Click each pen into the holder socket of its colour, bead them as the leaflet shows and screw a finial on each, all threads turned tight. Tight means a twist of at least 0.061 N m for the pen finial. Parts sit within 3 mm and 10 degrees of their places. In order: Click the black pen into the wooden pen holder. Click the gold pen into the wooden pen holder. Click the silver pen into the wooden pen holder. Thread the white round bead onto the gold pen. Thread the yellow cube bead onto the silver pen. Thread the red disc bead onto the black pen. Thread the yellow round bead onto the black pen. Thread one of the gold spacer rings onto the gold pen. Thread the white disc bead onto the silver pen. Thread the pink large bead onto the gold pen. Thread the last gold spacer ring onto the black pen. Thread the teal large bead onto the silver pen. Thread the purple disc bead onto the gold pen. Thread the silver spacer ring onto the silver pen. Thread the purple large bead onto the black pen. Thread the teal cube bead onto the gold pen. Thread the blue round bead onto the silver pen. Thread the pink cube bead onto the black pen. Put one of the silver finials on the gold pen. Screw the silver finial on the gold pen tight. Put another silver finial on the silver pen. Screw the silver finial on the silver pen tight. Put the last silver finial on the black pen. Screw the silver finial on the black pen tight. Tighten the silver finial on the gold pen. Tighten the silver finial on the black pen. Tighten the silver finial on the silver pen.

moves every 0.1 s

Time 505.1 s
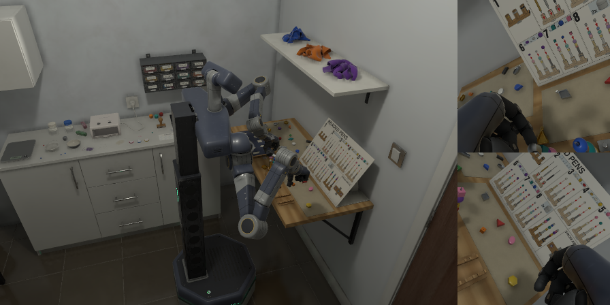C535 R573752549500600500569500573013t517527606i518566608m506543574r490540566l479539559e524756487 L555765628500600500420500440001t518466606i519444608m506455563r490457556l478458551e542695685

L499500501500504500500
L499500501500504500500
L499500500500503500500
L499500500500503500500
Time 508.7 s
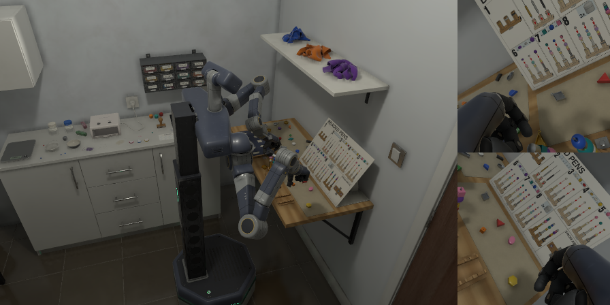C535 R573752549500600500569500573013t517527606i518566608m506543574r490540566l479539559e524756487 L555765628500600500416500446017t518476607i517430608m506457574r490460566l479461560e541695687

L498499501500496500500
L499499501500495500500
L499500501500495500500
L498500500500495500500
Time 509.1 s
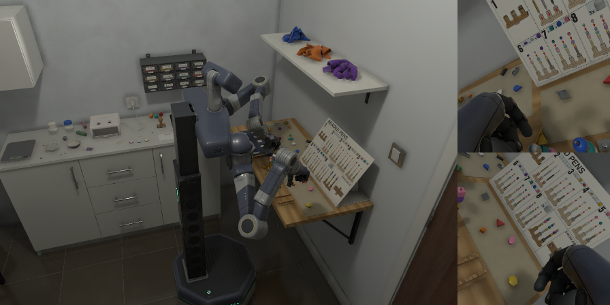C535 R573752549500600500569500573013t517527606i518566608m506543574r490540566l479539559e524756487 L555765628500600500420500440017t518476607i517430608m506457574r490460566l479461560e542695686

L498500500500495500500
L499500501500495499500
L499500501500495499500
L499499501500496500500
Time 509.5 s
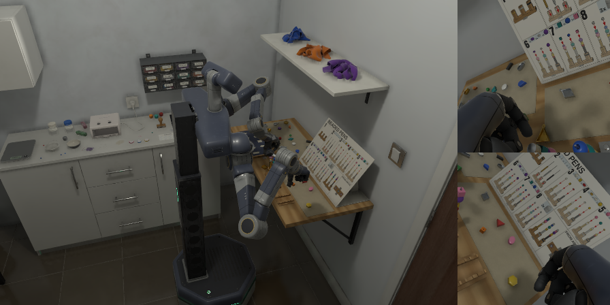C535 R573752549500600500569500573013t517527606i518566608m506543574r490540566l479539559e524756487 L555765628500600500425500434017t518476607i517430608m506457574r490460566l479461560e543696684

L499499501500496500500
L498500500500495500500
L498500500500495500500
hold
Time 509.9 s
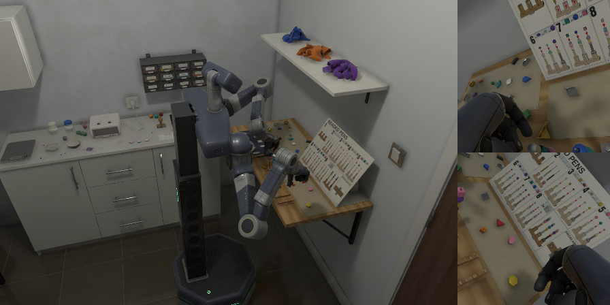C535 R573752549500600500569500573013t517527606i518566608m506543574r490540566l479539559e524756487 L555765627500600500430500429017t518476607i517430608m506457574r490460566l479461560e544697682

hold
L498492501t500496500i501504500
L496483501t500496499i501504499r500500499l500500499e495489502
L485479499500502500500t500497500i500503500r499500500l500499500e495487500
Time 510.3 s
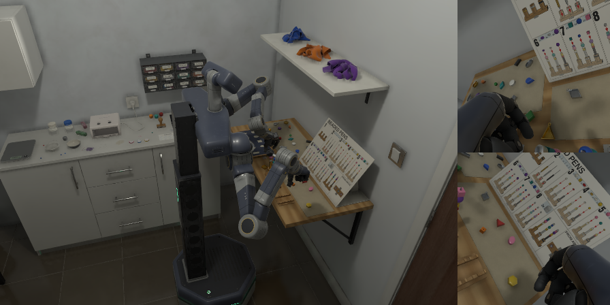C535 R573752549500600500569500573013t517527606i518566608m506543574r490540566l479539559e524756487 L554760628500600500429500429012t518472606i518434607m506457574r490460566l479461559e543694683

L471479497500505500500t500496498i500504498m500500499r500500499l500500499e496487498
L460480496500508500500t500491497i501509496m500500497r500500497l501499498e501494493
L462484497500507500500t499501500i500501500m500500501r500500501l501500500
L478492499500504500500t500497499i500504499m500500499r500500499l500500499
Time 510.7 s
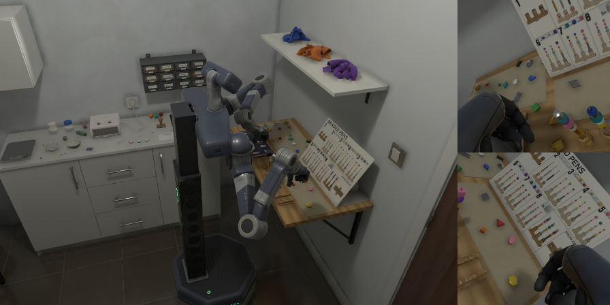C535 R573752549500600500569500573013t517527606i518566608m506543574r490540566l479539559e524756487 L540752626501600500423501436006t517468605i518438606m506457573r490460565l479461558e543691680

Lt500504502i499495503m500500502r500500502l500500502
Ll500500501
hold
L499500502
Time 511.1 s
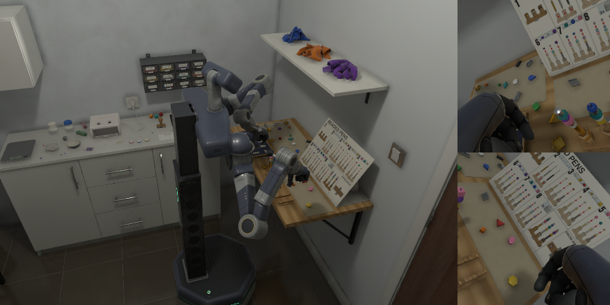C535 R573752549500600500569500573013t517527606i518566608m506543574r490540566l479539559e524756487 L539752626500600500423500437010t517470606i517435608m506457574r490460566l479461560e543690679

L504502506500501500500
L511506511500503500500e490500522
L520510519500505500500e482502534
L528513526500507500500e476508543
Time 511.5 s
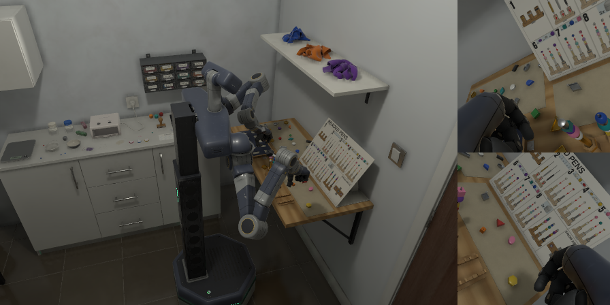C535 R573752549500600500569500573013t517527606i518566608m506543574r490540566l479539559e524756487 L546756632500600500419500441010t517471606i517435608m506457574r490460566l479461560e539691688

L533515531500509500500
L536516533500510499500
L538517533500511499500e464517541
L538517533500511499500e465515533
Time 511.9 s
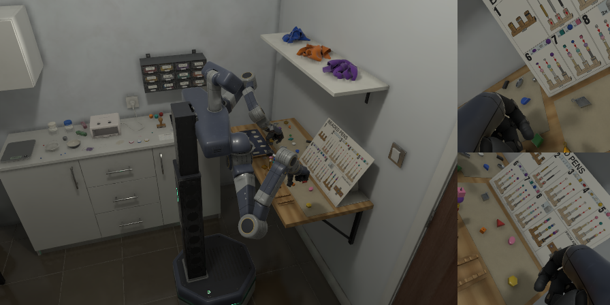C535 R573752549500600500569500573013t517527606i518566608m506543574r490540566l479539559e524756487 L563763646499600501411499454010t517471606i517435608m506457574r490460566l479461560e525698707

L538517533500512499500e467516528
L538517533500512499500e471516523
L538517534500512499500e475516518
L538517533500513499500e481516513
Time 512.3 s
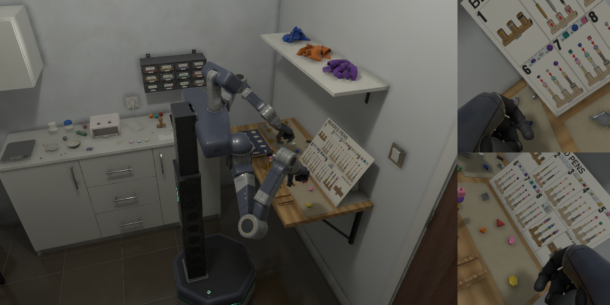C535 R573752549500600500569500573013t517527606i518566608m506543574r490540566l479539559e524756487 L580771661499600501404499471010t517471606i517435608m506457574r490460566l479461560e512705717

L539518532499512499500e488515508
L541518530499512499500
L543518526500512499500
L544518523500511500500e513516496
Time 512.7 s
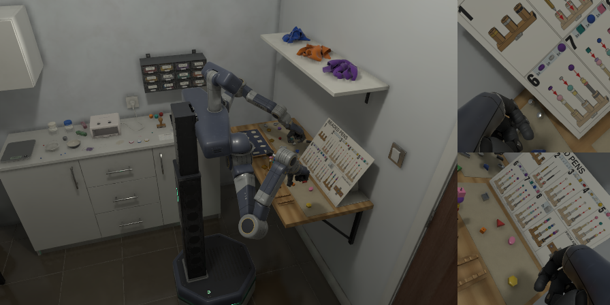C535 R573752549500600500569500573013t517527606i518566608m506543574r490540566l479539559e524756486 L598779673499600500401499489010t517471606i517435608m506457574r490460566l479461560e511712719

L546518519500511500500e522516490
L547519515500510499500e524519488
L542520512500509499500e524522486
L534521509500507499500e520523486
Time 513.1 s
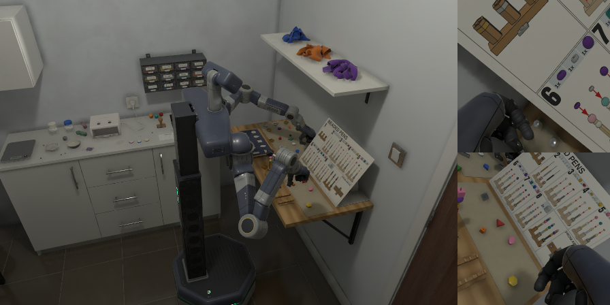C535 R573752549500600500569500573013t517527606i518566608m506543574r490540566l479539559e524756487 L617788680498600501400498504010t517471606i517435608m506457574r490460566l479461560e520719714

L520521505e515518489
L508519501500501499500
L501511499
hold
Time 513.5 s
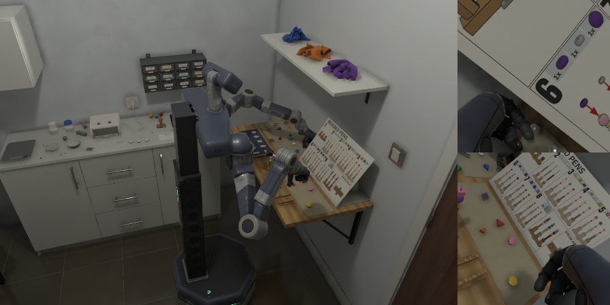C535 R573752549500600500569500573013t517527606i518566608m506543574r490540566l479539559e524756486 L621795681499600501400499506010t517471606i517435608m506457574r490460566l479461560e524725711

hold
hold
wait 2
L500499500
hold
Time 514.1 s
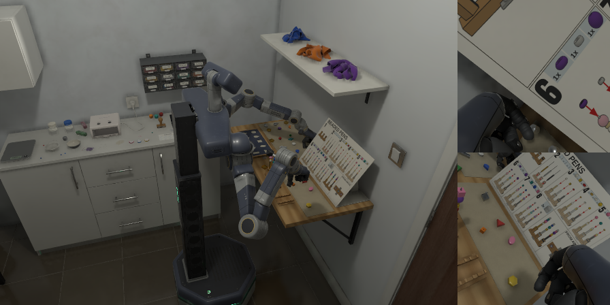C535 R573752549500600500569500573013t517527606i518566608m506543574r490540566l479539559e524756486 L621795681499600501400499506010t517471606i517435608m506457574r490460566l479461560e524725711

L499499499
hold
hold
hold
L499501499
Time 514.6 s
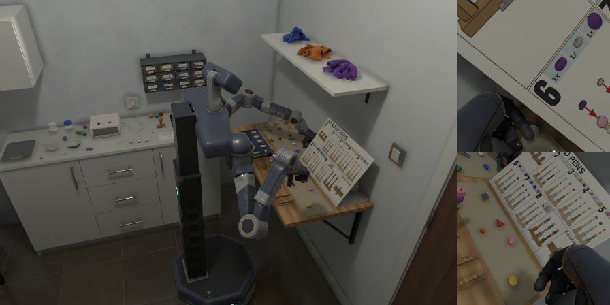C535 R573752549500600500569500573013t517527606i518566608m506543574r490540566l479539559e524756486 L621795681499600501400499506010t517471606i517435608m506457574r490460566l479461560e524725711

L499504498
L499508497499500499500
L498511497
L498513498
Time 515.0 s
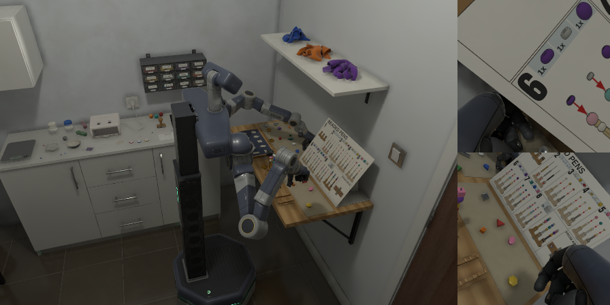C535 R573752549500600500569500573013t517527606i518566608m506543574r490540566l479539559e524756486 L621799679500600500400500506010t517471606i517435608m506457574r490460566l479461560e524728711

L498512498
L499509499
L499506501
L499503501
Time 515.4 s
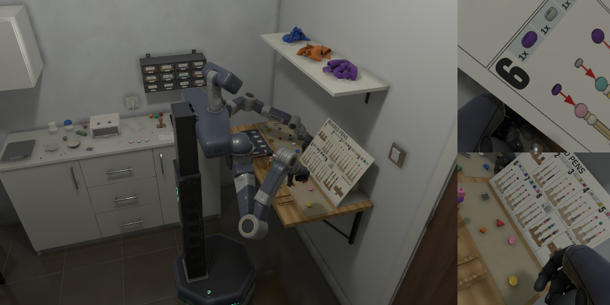C535 R573752549500600500569500573013t517527606i518566608m506543574r490540566l479539559e524756486 L621803679500600500400500506010t517471606i517435608m506457574r490460566l479461560e525730710

hold
hold
L498499499t500496500i500505500
Lt500495500i501505500
Li501505500
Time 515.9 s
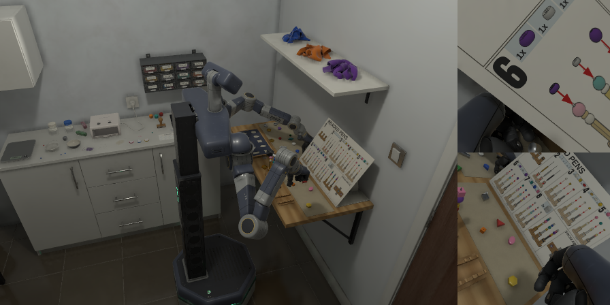C535 R573752549500600500569500573013t517527606i518566608m506543574r490540566l479539559e524756486 L621803679500600500400500506006t517468606i518438608m506457574r490460566l479461560e525731710

Li501506500
Li500505500
Lt500499500i500506500
Lt500501499i500501498
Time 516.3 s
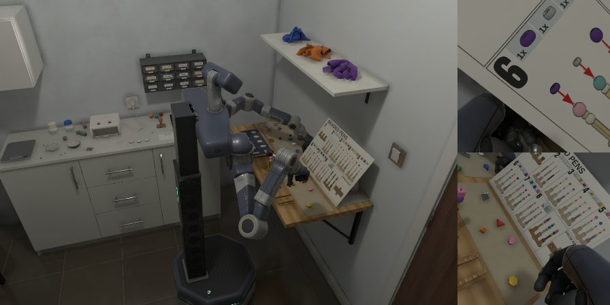C535 R573752549500600500569500573013t517527606i518566608m506543574r490540566l479539559e524756486 L621803679500600500400500506002t517466607i518443609m506457574r490460566l479461560e525730710

Lt501499498i501502497m500500497r500500497l500500498
hold
Lt501496499i501504499m500500497r500500497l501500497
Lm500500497r500500497
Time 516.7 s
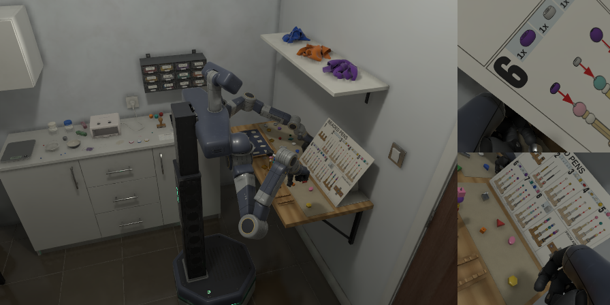C535 R573752549500600500569500573013t517527606i518566608m506543574r490540566l479539559e524756486 L621803679500600500400500506001t518466605i519443607m507457571r490460563l479461557e525730710

Lm500500497r500500497l501499498
L499498500t500497499m500500497r500500497l500500498
L497492500m500500497l500500498
L494483500500501500500e497489504
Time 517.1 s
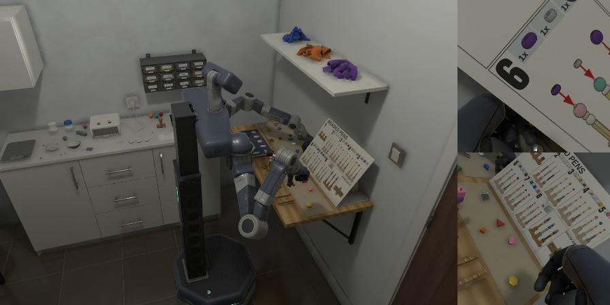C535 R573752549500600500569500573013t517527606i518566608m506543574r490540566l479539559e524756486 L621802679500600500400500506001t518466606i519443608m507457567r490460560l479460555e524730711

L484475500500502500500m500499498r500499499l500499498e489484510
L474470499500503500500e481481515
L469466493500504500500e479477515
L468463486500505500500r499499499
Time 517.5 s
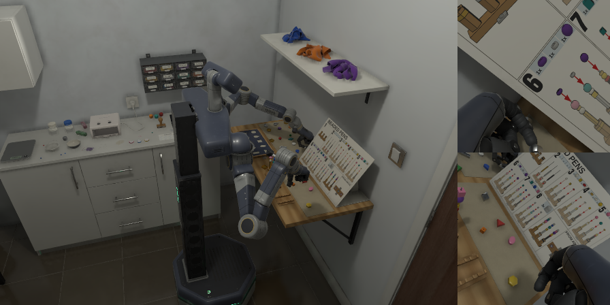C535 R573752549500600500569500573013t517527606i518566608m506543574r490540566l479539559e524756487 L611789678501600500400501510001t518466606i519443608m507456566r490459559l479460553e517721716

L467462481500505500500
L467464477499505501500
L467468473499506501500e487478504
L467473469500506501500e492478501
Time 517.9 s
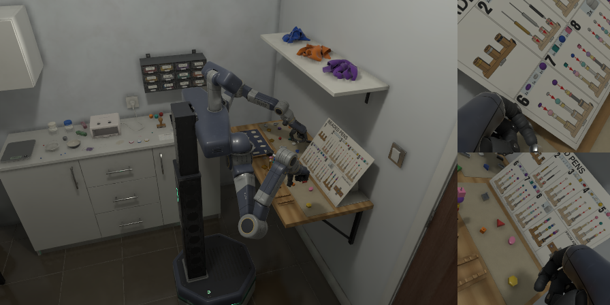C535 R573752549500600500569500573013t517527606i518566608m506543574r490540566l479539559e524756487 L597774668501600500402501518001t518466606i519443608m507456565r490458558l478459553e509711720

L467479464500506501500e496482499
L468483460499506500500
L469487458500506500500
L470489457500506500500
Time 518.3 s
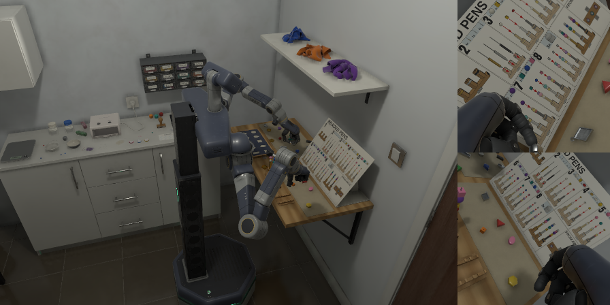C535 R573752549500600500569500573013t517527606i518566608m506543574r490540566l479539559e524756486 L584766651501600500404501527001t518466606i519443608m507456565r490458558l478459553e508705719

L470490457500506501500e517503493
L470490457500505501500e521503491
L470490457499505500500
L470490458500505500500
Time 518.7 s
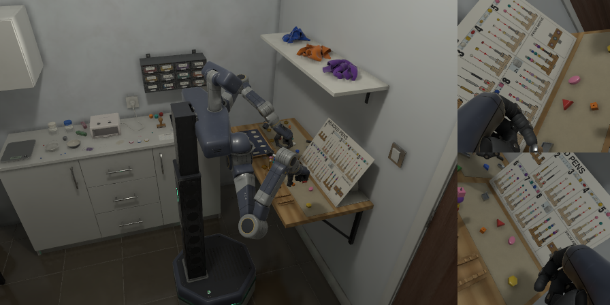C535 R573752549500600500569500573013t517527606i518566608m506543574r490540566l479539559e524756487 L571762632501600500406501534001t518466606i519443608m507456565r490458558l478459553e517704715

L472490461500504501500
L476492466500504500500e524488479
L482497475
L488501486
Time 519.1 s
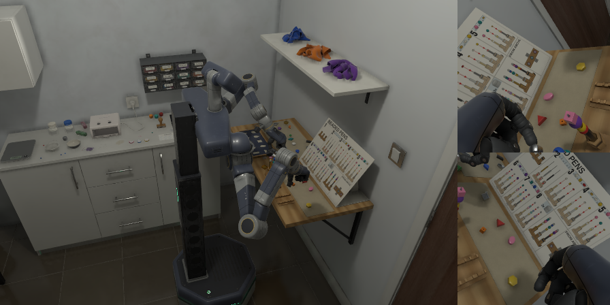C535 R573752549500600500569500573013t517527606i518566608m506543574r490540566l479539559e524756487 L561759617501600500408501539001t518466606i519443608m507456565r490458558l478459553e527700706

L494502494499501501500
hold
hold
hold
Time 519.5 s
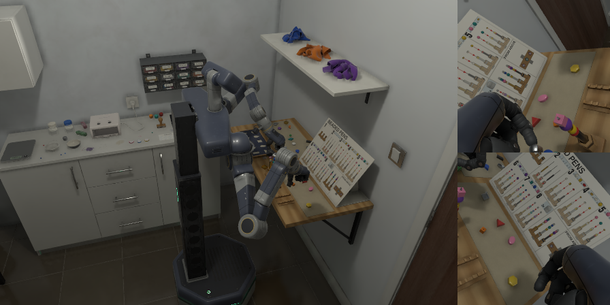C535 R573752549500600500569500573013t517527606i518566608m506543574r490540566l479539559e524756487 L560759616500600500408500540001t518466606i519443608m507456565r490458558l478459553e529700705

hold
hold
hold
L498500501
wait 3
L500501501
L501503502
